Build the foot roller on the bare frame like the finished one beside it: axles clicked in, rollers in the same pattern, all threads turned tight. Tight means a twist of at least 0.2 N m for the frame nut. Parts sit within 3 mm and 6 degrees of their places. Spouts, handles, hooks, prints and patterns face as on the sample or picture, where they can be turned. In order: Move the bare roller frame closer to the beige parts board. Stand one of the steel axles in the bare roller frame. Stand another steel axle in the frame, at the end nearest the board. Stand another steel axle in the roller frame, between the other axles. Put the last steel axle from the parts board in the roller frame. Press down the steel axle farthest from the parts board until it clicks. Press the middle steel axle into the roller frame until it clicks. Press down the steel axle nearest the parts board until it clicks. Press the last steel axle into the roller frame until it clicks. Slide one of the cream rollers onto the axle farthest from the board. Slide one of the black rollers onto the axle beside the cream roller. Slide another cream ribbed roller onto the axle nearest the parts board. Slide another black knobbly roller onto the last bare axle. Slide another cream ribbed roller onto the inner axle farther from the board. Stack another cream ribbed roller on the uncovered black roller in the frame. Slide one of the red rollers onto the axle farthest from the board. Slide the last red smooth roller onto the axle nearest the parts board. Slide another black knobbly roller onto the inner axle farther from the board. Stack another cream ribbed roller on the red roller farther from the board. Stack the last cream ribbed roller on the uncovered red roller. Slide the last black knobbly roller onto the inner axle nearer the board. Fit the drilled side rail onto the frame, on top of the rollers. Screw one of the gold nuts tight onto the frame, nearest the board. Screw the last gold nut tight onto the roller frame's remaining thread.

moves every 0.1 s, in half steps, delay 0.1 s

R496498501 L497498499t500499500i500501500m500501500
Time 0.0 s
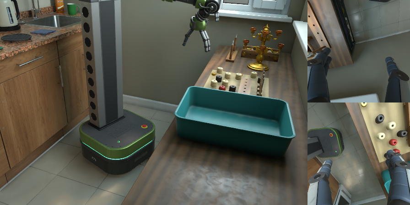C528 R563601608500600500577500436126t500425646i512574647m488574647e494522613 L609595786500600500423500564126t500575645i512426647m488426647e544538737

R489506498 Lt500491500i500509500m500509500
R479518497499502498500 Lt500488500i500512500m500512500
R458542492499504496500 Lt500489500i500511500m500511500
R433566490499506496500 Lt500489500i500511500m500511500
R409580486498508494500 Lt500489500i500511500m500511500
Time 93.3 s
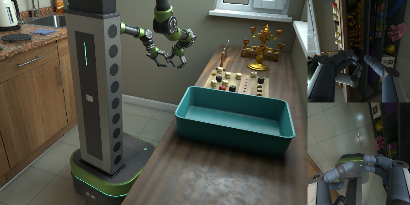C528 R546662689500600500585500447019t500482629i512517631m488517631e520574611 L529652685577542452464591522024t500521645i512480646m488480647e430576660

hold
hold
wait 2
R500502500 L499502498
R500508500e502508503 L499508498e504508502
R499516498e502518503 L499516498e504518502
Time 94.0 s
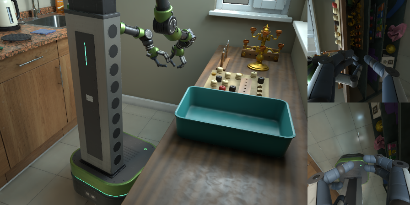C528 R546662689500600500585500447019t500482629i512517631m488517631e520574611 L528653685577542452464591522024t500521645i512480646m488480647e430576660

R499524498e501528502 L500524500e501528502
R499532498e501536502 L500530500e501536502
R497540499e501542502 L499540498e501542502
R497548499e502548503 L499548498e502548503
R497554499e503550505 L499556498e505550504
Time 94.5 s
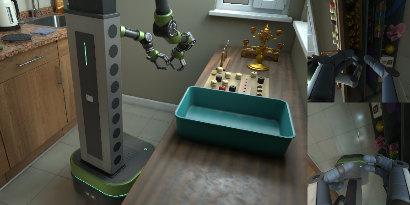C528 R546668689500600500585500447019t500482629i512517631m488517631e520580611 L528658685577542452464591522024t500521645i512480646m488480647e430581660

R499562498e504550507 L499562498e506550506
R499560498e504550507 L499560498e506550506
R499554498e503550505 L499554498e504550502
R499548498e501550502 L499548498e501550502
R499548498e501550502 L499548498e501550502
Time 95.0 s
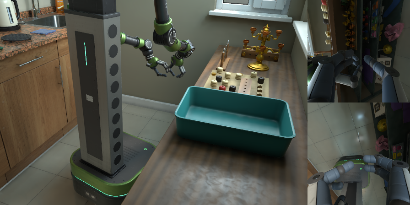C528 R546680689500600500585500447019t500482629i512517631m488517631e520591612 L528671685577542452464591522024t500521645i512480646m488480647e430592661

R499550498e502550503 L497550499e501550502
R499550498e502550503 L497552499e502550503
R500548500e502550503 L500548500e502550503
R499546498e501550502 L500546500e501550502
R499546498e501550502 L500546500e501550502
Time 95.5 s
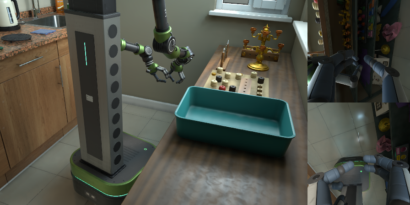C528 R546691689500600500585500447019t500482629i512517631m488517631e520601612 L528682685577542452464591522024t500521645i512480646m488480647e430603661

R499550498e502550503 L499550498e501550502
R499550498e502550503 L499550498e501550502
R500550500e502550503 L499550498e501550502
R500548500e501550502 L499548498e501550502
R499548498e501550502 L499548498e501550502
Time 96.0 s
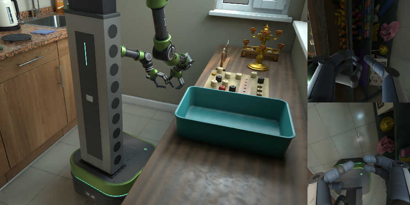C528 R546702689500600500585500447019t500482629i512517631m488517631e520612612 L528693685577542452464591522024t500521645i512480646m488480647e430614661

R499548498e501550502 L499548498e501550502
R499548498e501550502 L499550498e501550502
R497550499e502550503 L498550501e501550502
R497550499e502550503 L498550501e501550502
R499550498e502550503 L500548500e501550502
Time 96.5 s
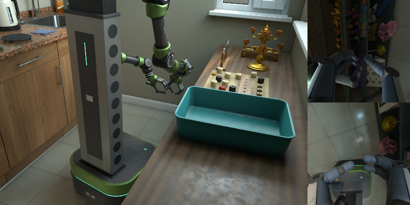C528 R546712689500600500585500447019t500482629i512517631m488517631e520623611 L528703684577542452464591522024t500521645i512480646m488480647e430624661

R500548500e501550502 L499548498e501550502
R500548500e501550502 L499548498e501550502
R500546500e501550502 L499548498e501550502
R499546498e501550502 L499548498e501550502
R499546498e501550502 L499546498e501550502
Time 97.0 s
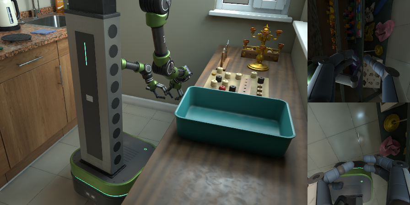C528 R546723689500600500585500447019t500482629i512517631m488517631e520634612 L528714685577542452464591522024t500521645i512480646m488480647e430635661

R499550498e502550503 L499550498e501550502
R499550498e501550502 L500548500e501550502
R500550500e502550503 L500550500e502550503
R500550500e502550503 L500550500e502550503
R500550500e502550503 L497550499e501550502
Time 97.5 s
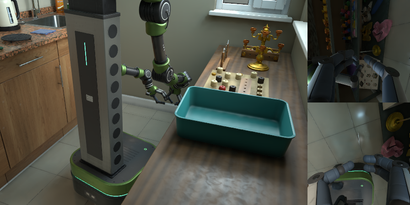C528 R546734689500600500585500447019t500482629i512517631m488517631e520644611 L528725685577542452464591522024t500521645i512480646m488480647e430646661

R499548498e501550502 L497550499e501550502
R499546498e501550502 L499548498e501550502
R499548498e501550502 L500548500e501550502
R499548498e501550502 L500548500e501550502
R500548500e501550502 L500546500e501550502
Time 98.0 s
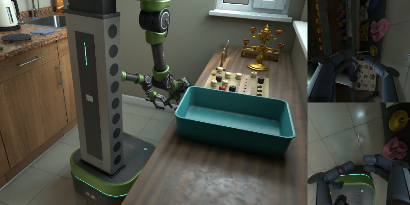C528 R546744689500600500585500447019t500482629i512517631m488517631e520655611 L528736684577542452464591522024t500521645i512480646m488480647e430657661

R498548501e501550502 L499548498e501550502
R498548501e501550502 L499548498e501550502
R499548498e501550502 L499548498e500550500
R499544498e500550500 L500544500e500550500
R499536498e498552497 L500536500e496552498
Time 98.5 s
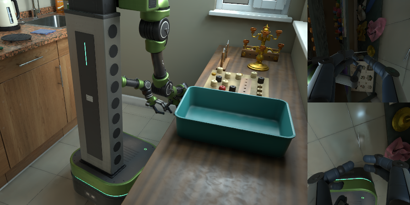C528 R546755690500600500585500447019t500482629i512517631m488517631e520666612 L528746684577542452464591522024t500521645i512480646m488480647e430667661

R500528500e499542498 L500528500e496544498
R500520500e500530500 L499520498e499530498
R500512500e501514502 L499512498e501514502
hold
hold
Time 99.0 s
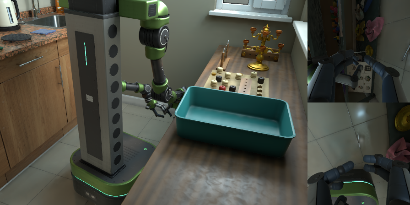C528 R546761689500600500585500447019t500482629i512517631m488517631e520674611 L528752685577542452464591522024t500521645i512480646m488480647e430676660

hold
hold
R499504498 L500504500
R499512498e501512502 L500512500e501512502
R499522498e501524502 L500522500e501524502
R500534500e501538502 L500534500e500538500
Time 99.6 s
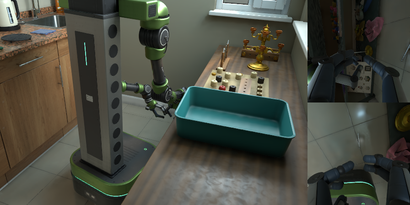C528 R546763689500600500585500447019t500482629i512517631m488517631e520674611 L528754684577542452464591522024t500521645i512480646m488480647e430676660

R500542500e501546502 L498542501e500546500
R500552500e502550503 L497552499e502550503
R499562498e504550507 L499562498e506550506
R499562498e504548507 L499562498e506550506
R499558498e503550505 L500558500e505550504
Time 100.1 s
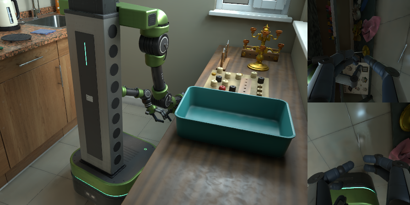C528 R546773689500600500585500447019t500482629i512517631m488517631e520684611 L528764685577542452464591522024t500521645i512480646m488480647e430685660

R500550500e501552502 L500552500e501552502
R500550500e501552502 L500550500e501552502
R500548500e501552502 L500548500e500552500
R499550498e501552502 L499550498e501552502
R500548500e501552502 L499548498e500552500
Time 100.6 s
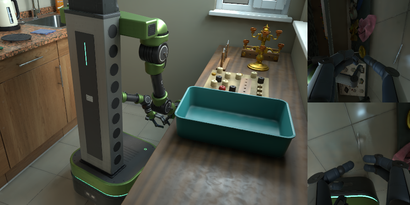C528 R546785689500600500585500447019t500482629i512517631m488517631e520695612 L528776685577542452464591522024t500521645i512480646m488480647e430696661

R499552498e501552502 L499552498e501552502
R500550500e501552502 L500550500e501552502
R500554500e502552503 L500554500e504552502
R500550500e501552502 L500550500e501552502
R499550498e501552502 L500550500e501552502
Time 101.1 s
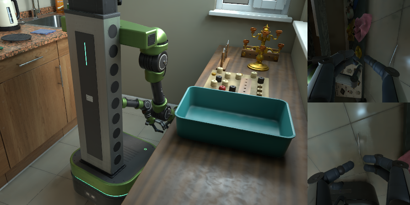C528 R546796689500600500585500447019t500482629i512517631m488517631e520706612 L528787685577542452464591522024t500521645i512480646m488480647e430707661

R499550498e501552502 L500550500e501552502
R499550498e501552502 L500550500e501552502
R500552500e502552503 L500552500e501552502
R500548500e501552502 L500548500e500552500
R500550500e501552502 L499550498e500552500
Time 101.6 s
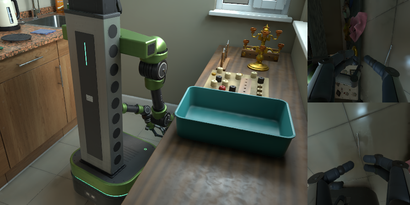C528 R546807689500600500585500447019t500482629i512517631m488517631e520717612 L528798685577542452464591522024t500521645i512480646m488480647e431718661

R500548500e501552502 L499550498e500552500
R500552500e501552502 L499552498e501552502
R500550500e501552502 L500550500e501552502
R500550500e501552502 L500550500e501552502
R498548501e500552500 L498550501e501552502
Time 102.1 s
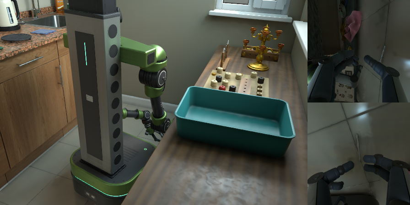C528 R546818689500600500585500447019t500482629i512517631m488517631e520728612 L528809684577542452464591522024t500521645i512480646m488480647e430729661

R499550498e501552502 L498550501e501552502
R499550498e500552500 L500550500e500552500
R500546500e499552498 L500544500e499552498
R500536500e498552497 L500536500e495552496
R500526500e499540498 L500526500e496540498
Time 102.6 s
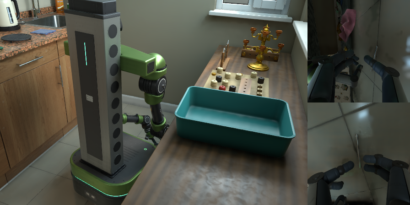C528 R546829689500600500585500447019t500482629i512517631m488517631e520739611 L528820685577542452464591522024t500521645i512480646m488480647e430740661

Re499524498 L500516500e499524498
R500506500
hold
hold
R498510501 L502508496
R497524499 L506516494
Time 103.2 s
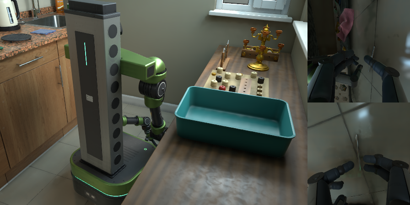C528 R546831689500600500585500447019t500482629i512517631m488517631e520744611 L528822685577542452464591522024t500521645i512480646m488480647e430746660

R497546499 L509524492500502500500
R497560499 L512528492
R500558500 L512528492
R500548500 L512524492
R500532500 L507516496
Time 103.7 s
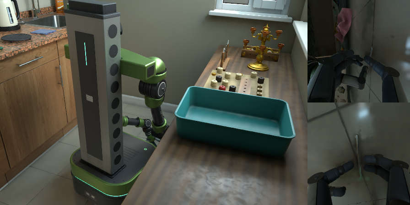C528 R546841689500600500585500447019t500482629i512517631m488517631e522743615 L530827683577542451464591522024t500521645i512480646m488480647e433745662

R500522500
L500502500
R500504500
hold
hold
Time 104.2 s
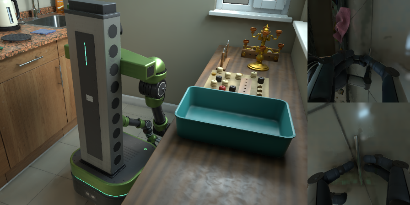C528 R546845689500600500585500447019t500482629i512517631m488517631e524741618 L531829682577542451464591522024t500521645i512480646m488480647e435744663

hold
hold
Rt500499501
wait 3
Rt500504501i500495500m500495500
hold
Rt500505500i500495500m500495500
Rt500505500i500495500m500495500
Rt500505500i500495500m500495500
Rt500505500i500495500m500495500
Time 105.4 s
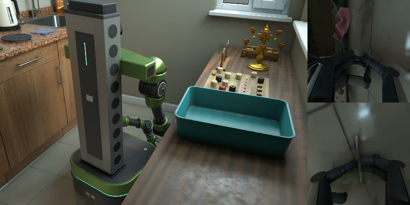C528 R546845690500600500585500447009t500486629i512512631m488512631e524741618 L531829682577542451464591522024t500521645i512480646m488480647e435744663

R501500497t500505500i500495500m500500499
Rt500501500i500499500m500499500
Rt500502498i500498498m500498498
Rt500503497i500497497m500497498
R500500500m500497499
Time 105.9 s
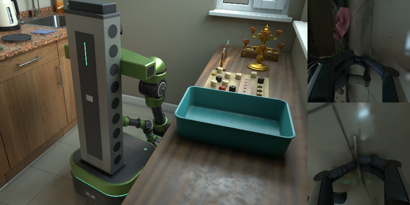C528 R546845689500600500585500447002t500489629i512509631m488509631e524741618 L531829682577542451464591522024t500521645i512480646m488480647e435744663

Rt500503499
Ri500497499
hold
R500500500
hold
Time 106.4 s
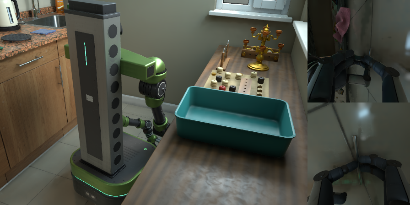C528 R546845689500600500585500447001t500490629i512508631m488508630e524741618 L531829682577542451464591522024t500521645i512480646m488480647e435744663

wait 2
R500496500
R500492500499500498500
R500486500
R500480500
R500476500 L501500502
